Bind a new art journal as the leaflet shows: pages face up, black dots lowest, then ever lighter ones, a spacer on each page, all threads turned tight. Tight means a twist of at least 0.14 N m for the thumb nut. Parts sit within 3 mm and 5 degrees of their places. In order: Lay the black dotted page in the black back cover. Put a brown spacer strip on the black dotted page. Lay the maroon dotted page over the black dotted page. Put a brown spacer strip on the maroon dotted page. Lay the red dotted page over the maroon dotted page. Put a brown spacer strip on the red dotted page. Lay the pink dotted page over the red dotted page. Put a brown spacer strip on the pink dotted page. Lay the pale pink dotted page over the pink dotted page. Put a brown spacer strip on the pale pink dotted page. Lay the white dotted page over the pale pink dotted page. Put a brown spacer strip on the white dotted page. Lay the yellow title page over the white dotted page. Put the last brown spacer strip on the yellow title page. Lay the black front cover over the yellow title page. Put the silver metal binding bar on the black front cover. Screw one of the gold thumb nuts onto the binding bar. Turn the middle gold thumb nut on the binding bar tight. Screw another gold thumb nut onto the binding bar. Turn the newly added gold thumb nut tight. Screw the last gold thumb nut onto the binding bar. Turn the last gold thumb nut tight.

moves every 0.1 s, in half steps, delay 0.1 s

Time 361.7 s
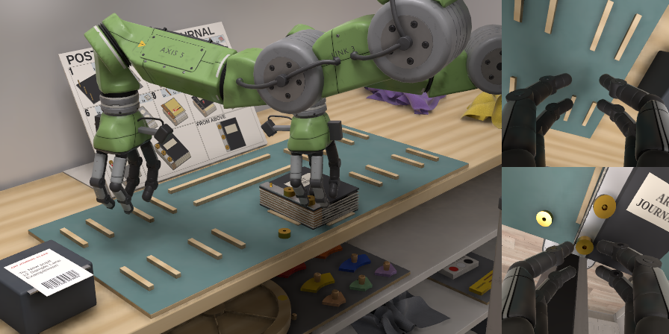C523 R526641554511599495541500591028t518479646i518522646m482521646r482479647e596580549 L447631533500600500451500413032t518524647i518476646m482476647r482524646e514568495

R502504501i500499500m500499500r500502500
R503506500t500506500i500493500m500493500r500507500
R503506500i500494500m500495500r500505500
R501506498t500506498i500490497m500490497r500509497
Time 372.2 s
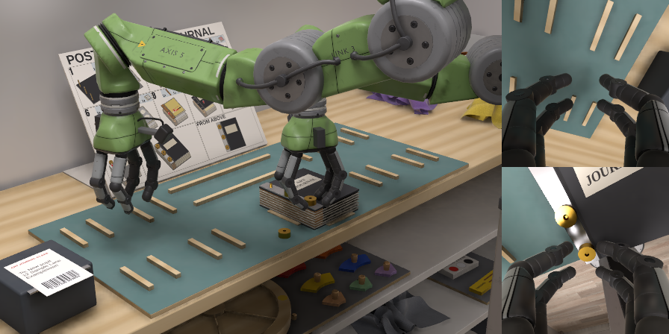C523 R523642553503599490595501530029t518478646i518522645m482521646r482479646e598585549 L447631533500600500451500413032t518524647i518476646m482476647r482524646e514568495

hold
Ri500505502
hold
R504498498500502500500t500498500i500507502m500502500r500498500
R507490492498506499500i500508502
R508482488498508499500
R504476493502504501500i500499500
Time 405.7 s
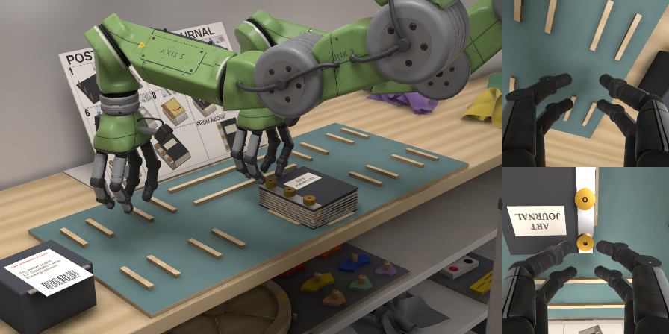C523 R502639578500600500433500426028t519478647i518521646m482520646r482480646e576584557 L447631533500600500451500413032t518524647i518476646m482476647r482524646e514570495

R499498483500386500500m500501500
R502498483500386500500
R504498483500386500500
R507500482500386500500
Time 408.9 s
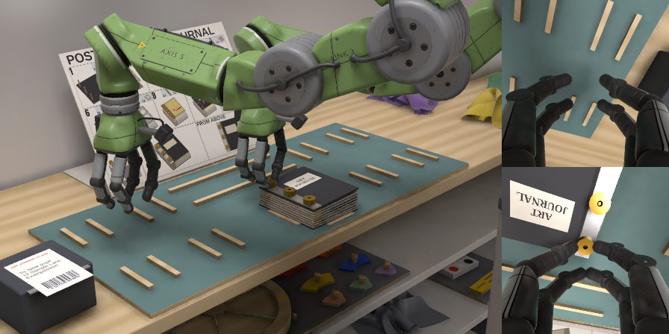C523 R502641577500600500441500419017t519484646i518517646m482507643r482494643e576585556 L447631533500600500451500413032t518524647i518476646m482476647r482524646e514570495

R515498510500614500500
R518500507500614500500
R519498503500614500500
R520498501500614500500
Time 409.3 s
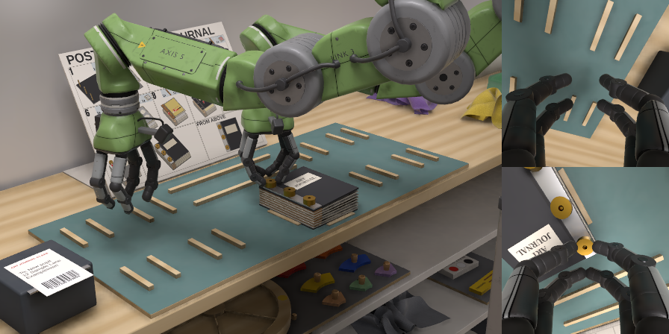C523 R505641579500600500401500487017t519484646i518516646m482507643r482494643e578586557 L447631533500600500451500413032t518524647i518476646m482476647r482524646e514570495

R518500497502614501500
R516500493502608501500
R511498496500570500500
hold
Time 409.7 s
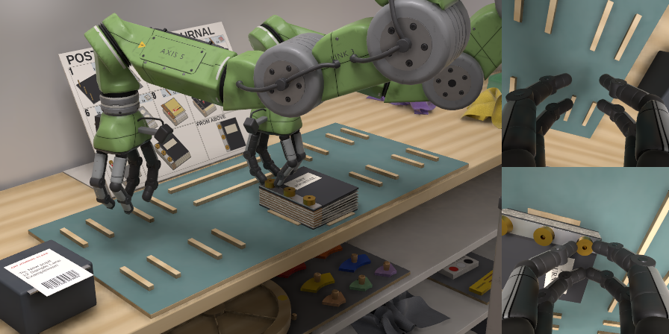C523 R508641578500600500420500560017t519484646i518516646m482507643r482494643e582589556 L447631533500600500451500413032t518524647i518476646m482476647r482524646e514570495

R502500501500504500500
hold
hold
R502498501t500507497i500492497m500498499r500502499
R502496501500492500500t500502499i500497499m500499500r500501500
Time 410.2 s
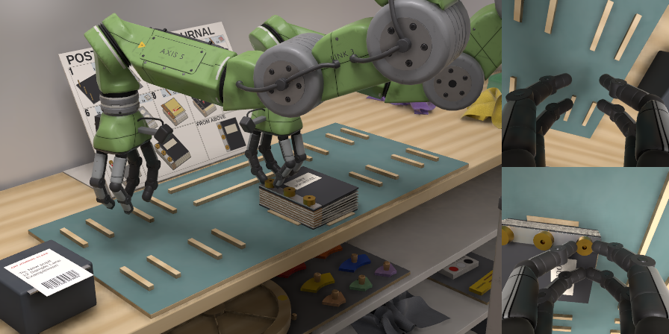C523 R509641578500600500423500564016t519484647i518515646m482507643r482494643e582589556 L447631533500600500451500413032t518524647i518476646m482476647r482524646e514570495

R496492505500452500500t500499500i500501500m500501500r500499500
R489488507500408500500t500499500i500501500
R485488505500386500500t500498500i500502500m500502500r500498500
R485490503500382500500t500498500i500503500m500503500r500497500
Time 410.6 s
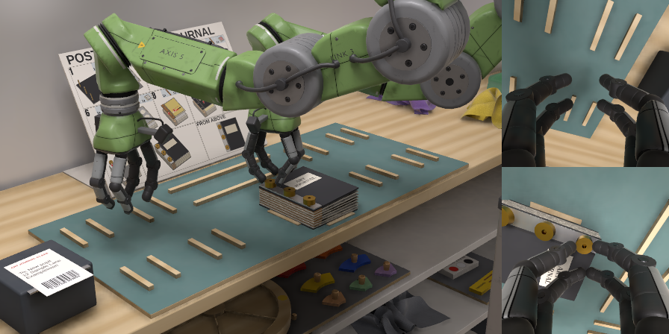C523 R507640579500600500407500536019t519482647i518516646m482508643r482493643e580588556 L447631533500600500451500413032t518524647i518476646m482476647r482524646e514570495

R484494497499380502500t500497500i500504500m500506501r500493501
R485498493499380502500m500509502r500491502
R488500490500380500500m500509503r500491503
R490498487502380501500i500502500m500507503r500493503
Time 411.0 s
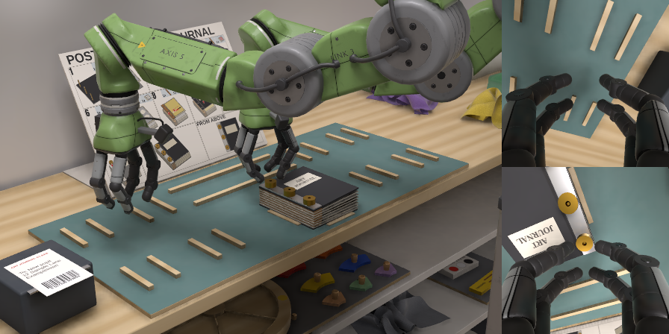C523 R503639578500600500411500454025t519479647i518520646m482513644r482487644e577585557 L447631533500600500451500413032t518524647i518476646m482476647r482524646e514570495

R492498485502380501500m500505502r500495502
R496500483500380500500
R500504482500380500500
R503508481500388500500r500499500
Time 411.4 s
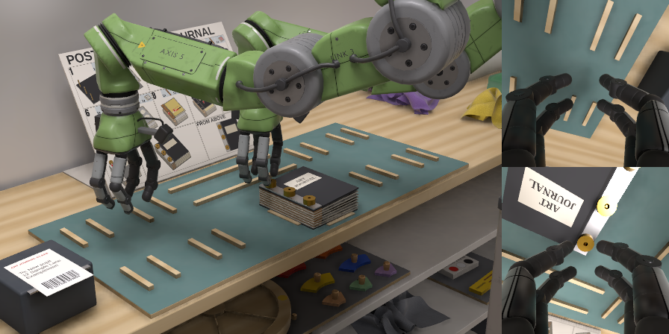C523 R501639575500600500477500403027t519479647i518522646m482520646r482480646e576584556 L447631533500600500451500413032t518524647i518476646m482476647r482524646e514570495

R505508488500428500500m500501500r500499500
hold
hold
hold
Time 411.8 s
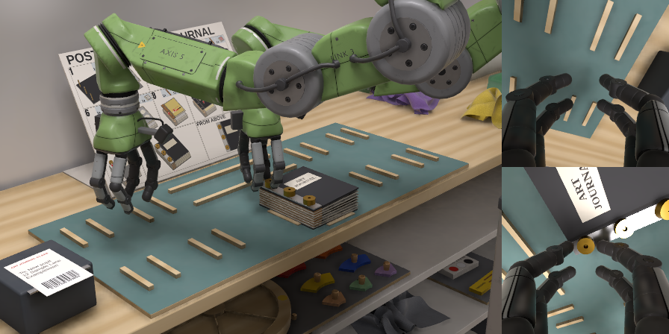C523 R501641573500600500530500405028t519479647i518522646m482521646r482479646e576583555 L447631533500600500451500413032t518524647i518476646m482476647r482524646e514570495

R503500500t500505500i500496500m500495500r500505500
hold
R504500498t500505500i500496500
R503502500500508500500t500504500i500496500m500496500r500504500
R502502507500546500500t500501500i500498500m500499500r500501500
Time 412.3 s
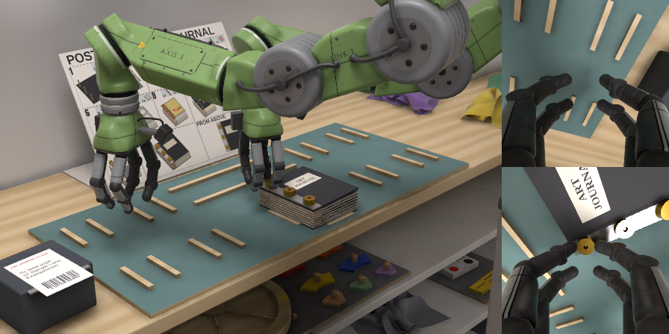C523 R501641573500600500530500404020t519483647i518519646m482517646r482483647e577584555 L447631533500600500451500413032t518524647i518476646m482476647r482524646e514570495

R501500514500590500500t500504498i500495498m500495498r500505498
R504500517500614500500t500507496i500491496m500491496r500509496
R507498516502620501500t500510496i500487495m500488495r500512495
R510498516502620501500
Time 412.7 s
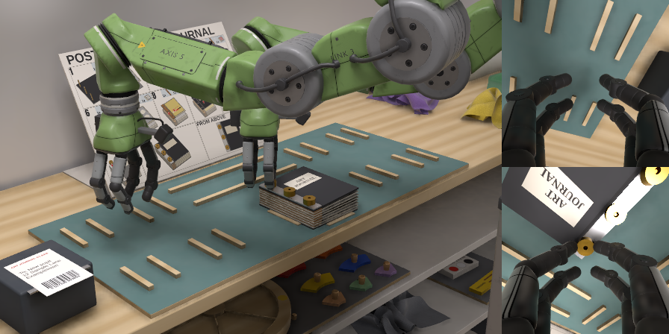C523 R501641575500600500478500403018t519484646i518517646m482512645r482488645e576584556 L447631533500600500451500413032t518524647i518476646m482476647r482524646e514570495

R514498515499620502500
R516498511499620502500m500497499r500503499
R519498508500620500500
R520498504500620500500
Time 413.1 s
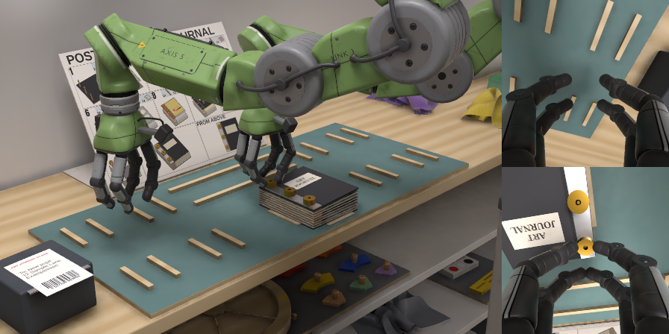C523 R504641578500600500412500453016t519485646i518517646m482507643r482494643e578586557 L447631533500600500451500413032t518524647i518476646m482476647r482524646e514570495

R520498501500620500500
R520498496500620500500
R518498494500612500500
R512498495500574500500
